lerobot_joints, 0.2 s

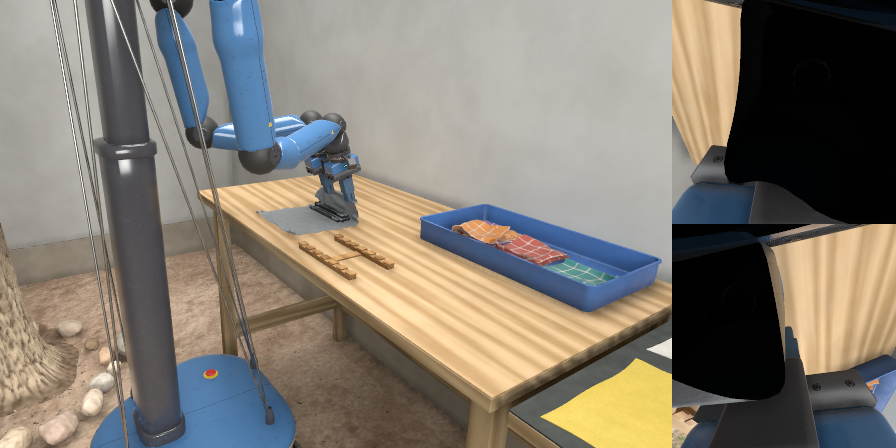R joints -25 4 98 -7 -87 -65, 487 -56 74, 28 -1 -96, 96 -1 28, 2. L joints -25 3 98 -7 -86 -67, 487 59 72, 30 1 -96, -96 2 -30, 3. Torso joints 755. Base. Camera -340 -1231 478, 52 79 -32, 84 -55 1
{"right_j1.pos": -25.2, "right_j2.pos": 3.8, "right_j3.pos": 98.0, "right_j4.pos": -7.2, "right_j5.pos": -87.1, "right_j6.pos": -64.7, "right_grip.pos": 2, "left_j1.pos": -24.9, "left_j2.pos": 3.1, "left_j3.pos": 98.2, "left_j4.pos": -7.5, "left_j5.pos": -85.8, "left_j6.pos": -66.7, "left_grip.pos": 3, "t1.pos": 755.4, "forward.pos": 0.0, "left.pos": 0.0, "turn_left.pos": 0.0}

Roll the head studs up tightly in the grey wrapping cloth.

{"right_j1.pos": -27.5, "right_j2.pos": -1.2, "right_j3.pos": 102.3, "right_j4.pos": -9.9, "right_j5.pos": -82.6, "right_j6.pos": -62.0, "right_grip.pos": 2, "left_j1.pos": -27.1, "left_j2.pos": -1.4, "left_j3.pos": 102.0, "left_j4.pos": -10.0, "left_j5.pos": -81.6, "left_j6.pos": -63.6, "left_grip.pos": 6, "t1.pos": 755.4, "forward.pos": 0.0, "left.pos": 0.1, "turn_left.pos": 0.0}
